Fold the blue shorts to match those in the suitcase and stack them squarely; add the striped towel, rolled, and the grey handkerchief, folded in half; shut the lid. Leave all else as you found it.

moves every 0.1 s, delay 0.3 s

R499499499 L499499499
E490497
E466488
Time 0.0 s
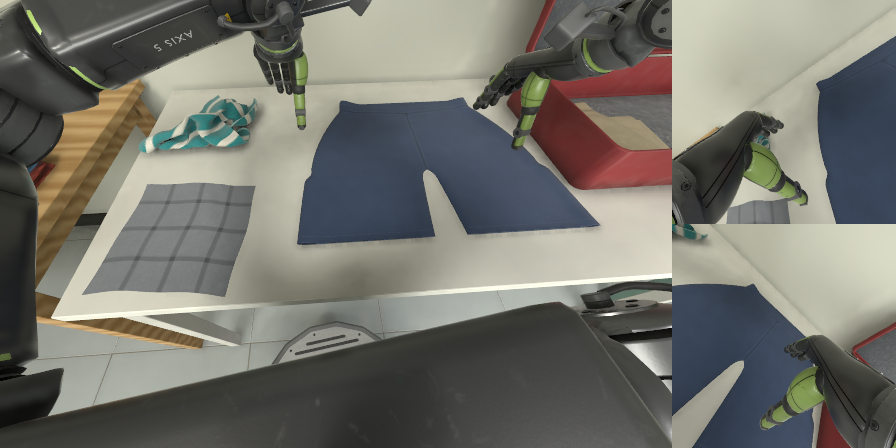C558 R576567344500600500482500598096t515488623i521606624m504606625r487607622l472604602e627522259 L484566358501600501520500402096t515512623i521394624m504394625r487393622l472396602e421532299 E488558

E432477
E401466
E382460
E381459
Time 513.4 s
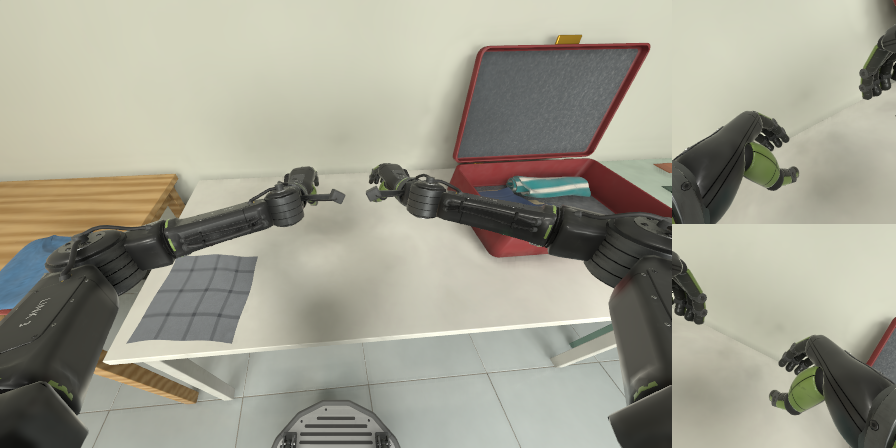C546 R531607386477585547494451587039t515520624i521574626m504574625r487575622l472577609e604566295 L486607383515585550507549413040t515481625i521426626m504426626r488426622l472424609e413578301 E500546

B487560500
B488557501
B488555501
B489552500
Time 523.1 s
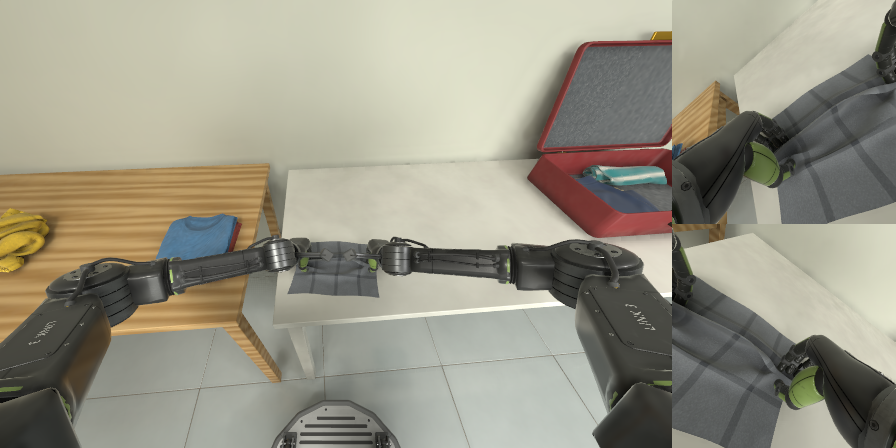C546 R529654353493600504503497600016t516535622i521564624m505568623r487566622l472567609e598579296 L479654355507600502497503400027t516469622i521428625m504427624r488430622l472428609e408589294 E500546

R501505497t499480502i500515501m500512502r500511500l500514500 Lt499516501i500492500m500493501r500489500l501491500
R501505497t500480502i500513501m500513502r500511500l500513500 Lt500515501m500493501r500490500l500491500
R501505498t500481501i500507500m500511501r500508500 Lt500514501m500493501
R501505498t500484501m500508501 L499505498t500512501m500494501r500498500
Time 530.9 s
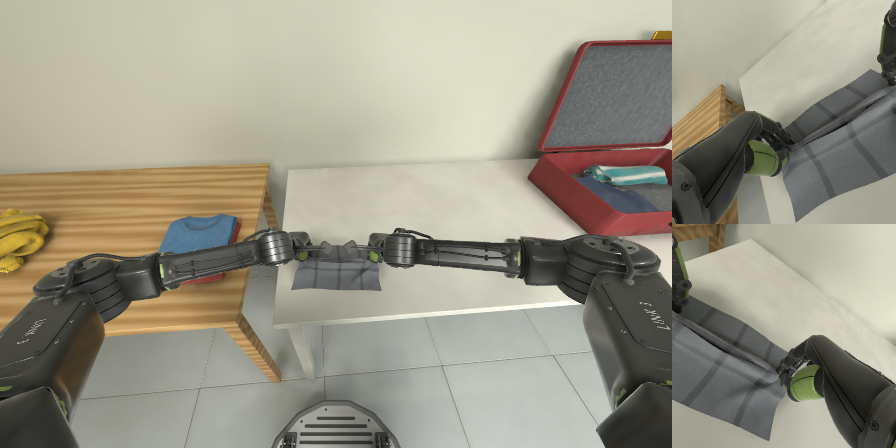C546 R529646353493600503504497600000t512549620i520558625m504559625r488552621l472554609e600576296 L479646354507600503497503400000t518450620i526439626m504444623r488446621l472444609e406586294 E500546

R500483499502500500500 L499484499502500500500
R500484498502500500500 L500484499502500500500
R500484499502500500500 L500484499502500500500
R500484499502500500500 L500484499502500500500e497491502
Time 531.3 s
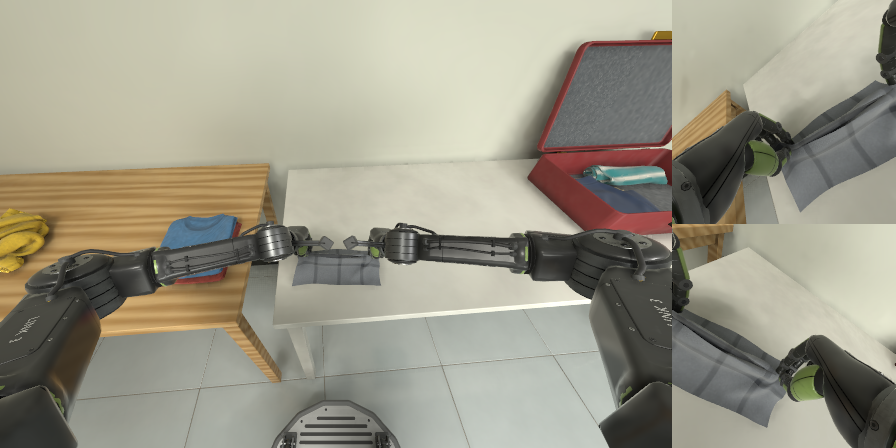C546 R529641353494600506503495600000t512549620i520558625m504559625r488552621l472554609e601573296 L479640354507600505496505400000t518450620i526439626m504444623r488446621l472444609e406584294 E500546

R500484499502500500500 L500484499
R500484499502500500500 L500484499502500500500
R500484499502500500500 L500484500
R500484499502500500500 L500483500502500500500
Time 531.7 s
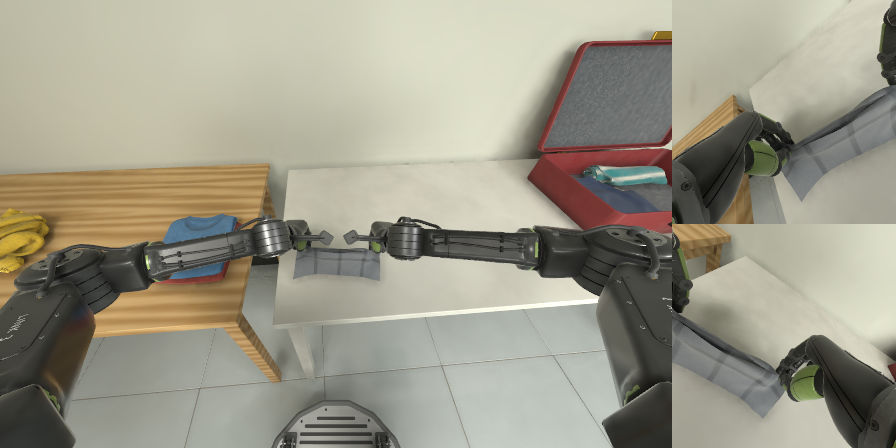C546 R529633353493599509504491600000t512549620i520558625m504559625r488552621l472554609e603570296 L479633354506599508496508400000t518450620i526439626m504444623r488446621l472444609e404580295 E500546

R500484499502500500500 L500483499502500500500
R500484499502499499500 L500484499502500500500
R500484499502499499500e502489501 L500485499
R500487499502500500500 L500487499501500500500
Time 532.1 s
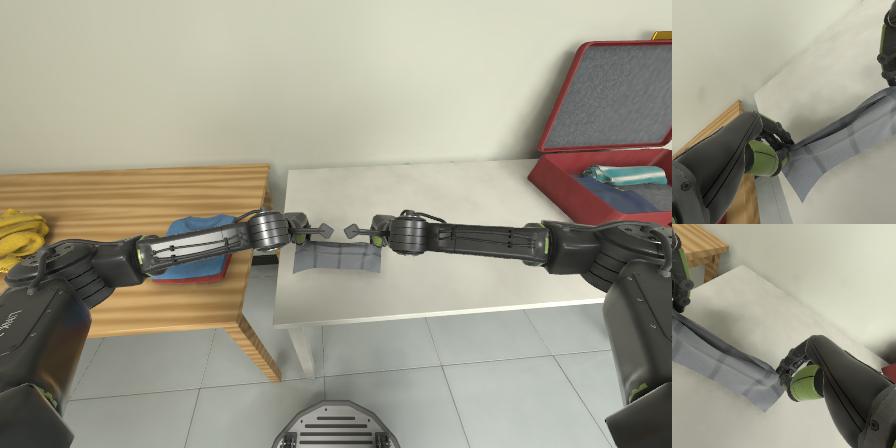C546 R529628353493599512504489599000t512549620i520558625m504559625r488552621l472554609e603568296 L479627354507599511496511401000t518450620i526439626m504444623r488446621l472444609e404579295 E500546

R500490499 L500490499
L500495499501500500500
R500498499 L500498499
hold
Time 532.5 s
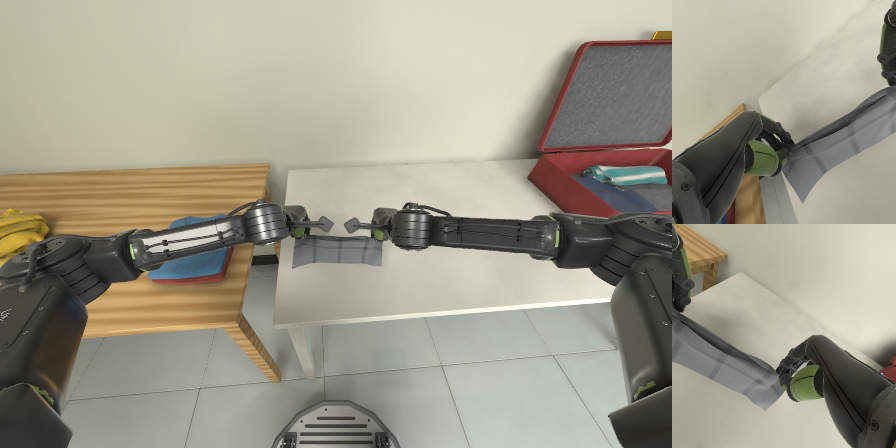C546 R529621353494599514503486599000t512549620i520558625m504559625r488552621l472554609e604564296 L479621354507599513496513401000t518450620i526439626m504444623r488446621l472444609e403576296 E500546

hold
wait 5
B493497503
B480490508
R501497496 B466483513
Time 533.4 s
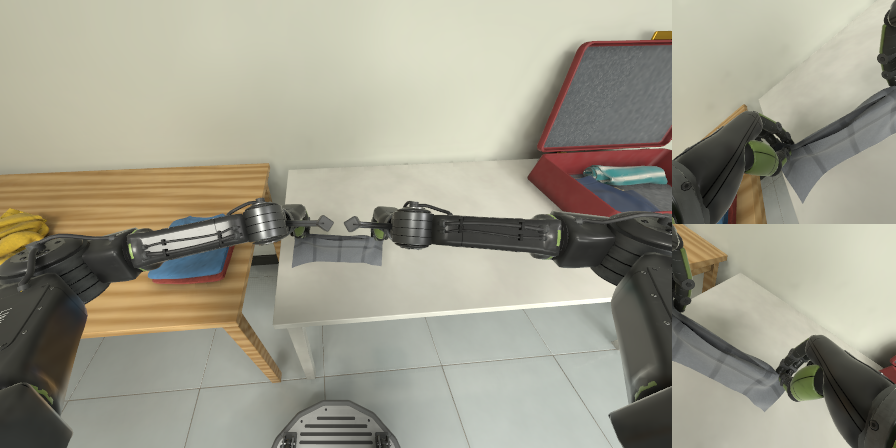C546 R529621353494599514503486599000t512549620i520558625m504559625r488552621l472554609e604564296 L479621354507599513496514401000t518450620i526439626m504444623r488446621l472444609e403576296 E500546

B456479516
B454478517
B458480516
B467485513
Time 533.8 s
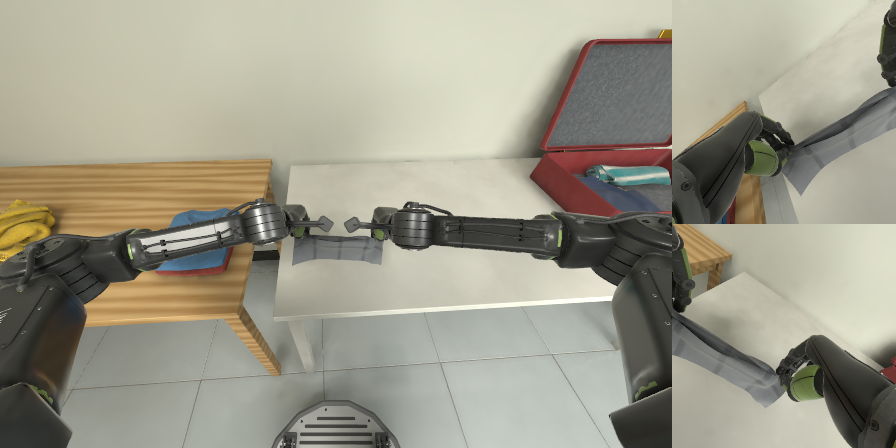C547 R530621351494599514503486599000t512549620i520558625m504559625r488552621l472554609e606564293 L480621353507599513496513401000t518450620i526439626m504444623r488446621l472444609e404576293 E500546

B482491507
hold
hold
hold
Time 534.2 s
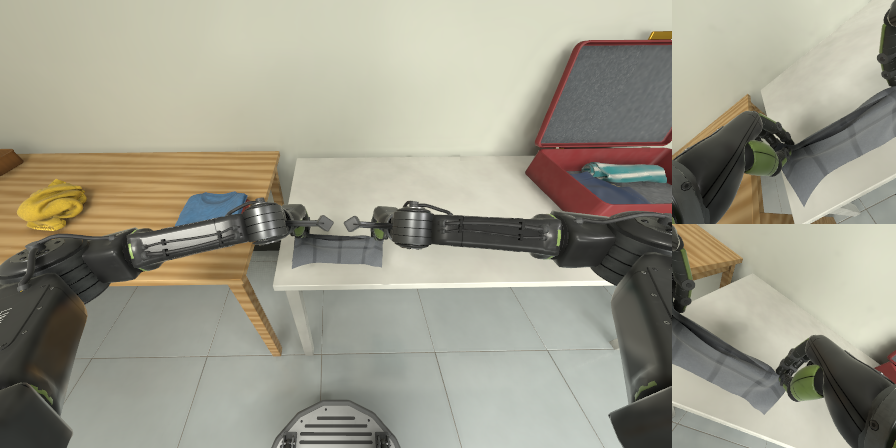C546 R529621354494599515503485599000t512549620i520558625m504559625r488552621l472554609e603565298 L479620356506599514496514401000t518450620i526439626m504444623r488446621l472444609e402576298 E500546

hold
hold
hold
hold
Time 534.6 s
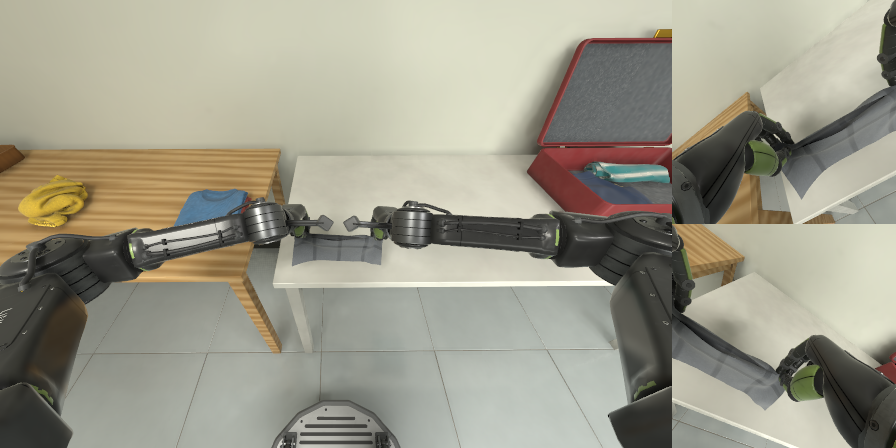C547 R529622353494599514503486599000t512549620i520558625m504559625r488552621l472554609e605564295 L479621354507599513496513401000t518450620i526439626m504444623r488446621l472444609e403576295 E500546

hold
hold
hold
hold
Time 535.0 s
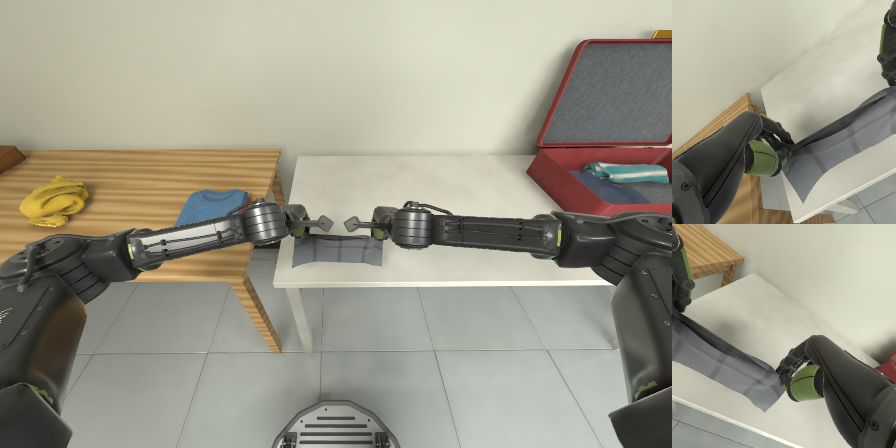C546 R529621353494599515503486599000t512549620i520558625m504559625r488552621l472554609e604564296 L479621354507599513496514401000t518450620i526439626m504444623r488446621l472444609e403576296 E500546

hold
hold
hold
R500499496 L500499495
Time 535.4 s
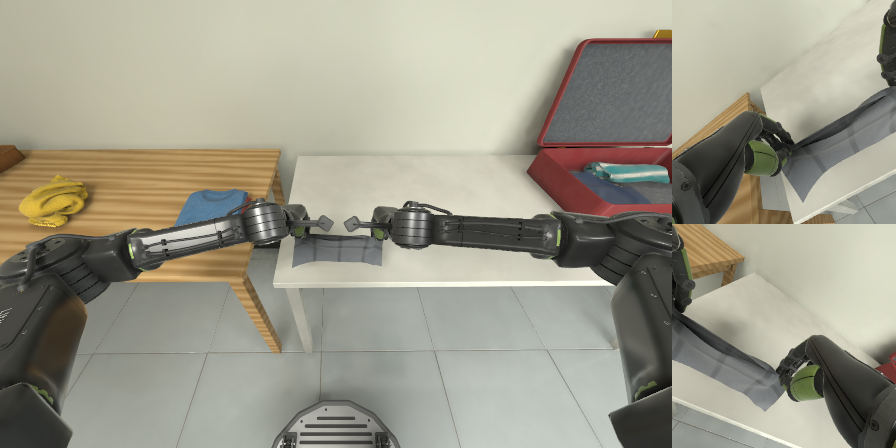C546 R529621353494599514503486599000t512549620i520558625m504559625r488552621l472554609e604564296 L479621354507599513496514401000t518450620i526439626m504444623r488446621l472444609e403576296 E500546

R500499492 L500499491
R500499487 L499500486
R499500483500499500500 L499501482500499500500
R499502482 L499502480
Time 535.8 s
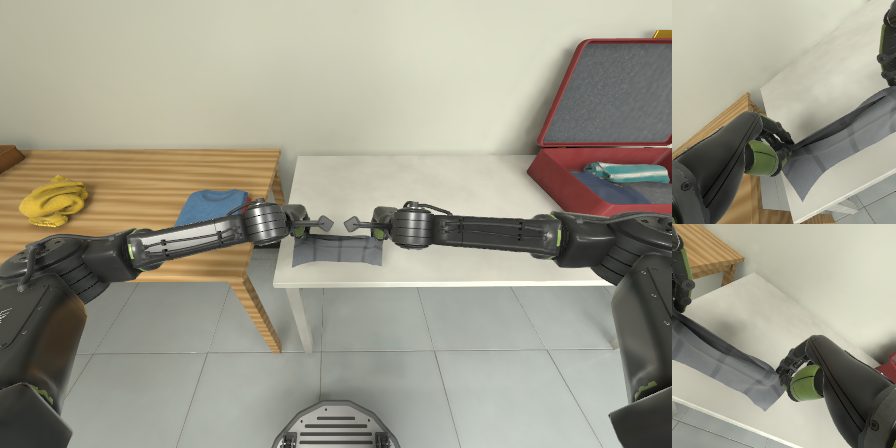C546 R529621352494599514503486599000t512549620i520558625m504559625r488552621l472554609e605564295 L479621353507599513496514401000t518450620i526439626m504444623r488446621l472444609e402576295 E500546

R500503483 L499503481500499500500
R500504484500499500500 L499504482
R500505484 L500505482500499500500
R499507484500499500500 L500507482
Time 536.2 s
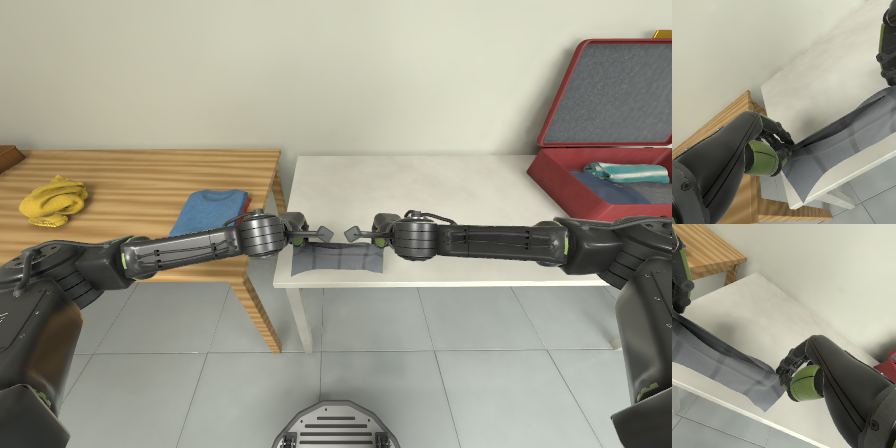C546 R529622345494599514502486599000t512549620i520558625m504559625r488552621l472554609e606566294 L479622346507599514497514401000t518450620i526439626m504444623r488446621l472444609e401578293 E500546

R499509485499499500500e502503498 L500508483500499499500e498505496
R500511488499499500500e501503498 L499511486499499499500e498504497
R500513491498499500500 L499514489498499500500
R500515493 L500515492497500500500
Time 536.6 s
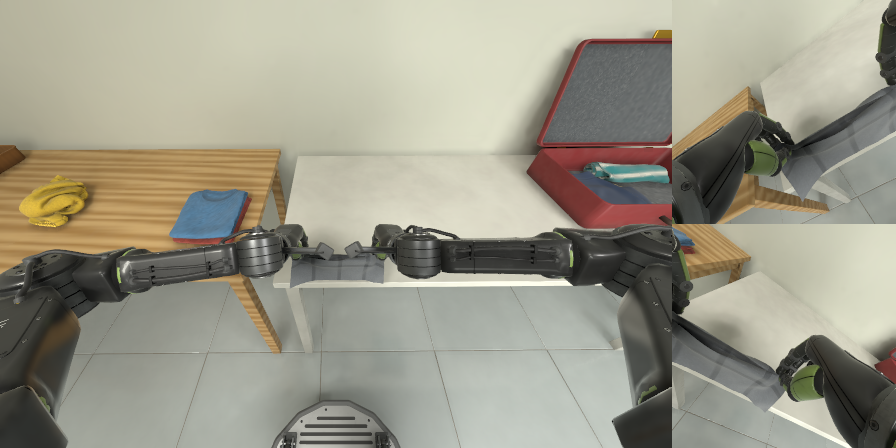C546 R529625339493599514501486599000t512549620i520558625m504559625r488552621l472554609e607568293 L479625339507599514499514401000t518450620i526439626m504444623r488446621l472444609e400581292 E500546

R500516496497500500500 L501516495497500500500
R500517497497500500500 L500517496
R500518497497500500500 L500517497498500500500
R500517498497500500500 L500517498496500500500
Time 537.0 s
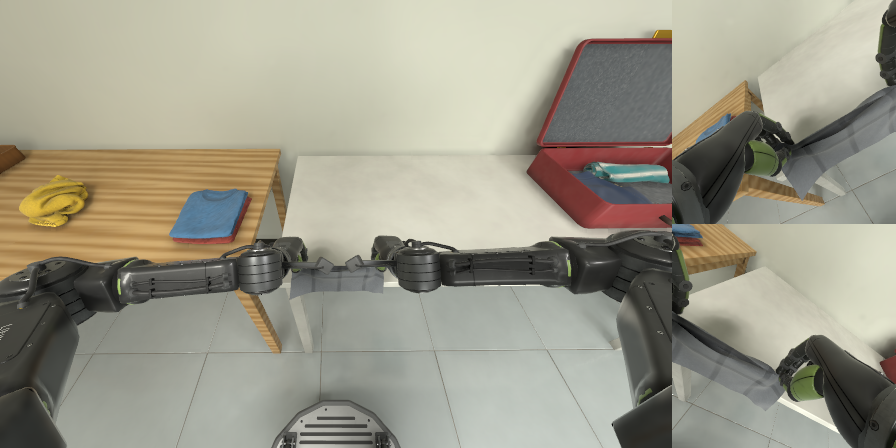C546 R529631335493599512500488599000t512549620i520558625m504559625r488552621l472554609e607571292 L479631335507599511500511401000t518450620i526439626m504444623r488446621l472444609e400584290 E500546

R500517501495500500500e497503502 L500517500495500500500
R500516505494499500500e495499504 L500516504494499500500
R499514509493499500500 L500515507492499500500
R500513512492499500500 L500513511492499500500
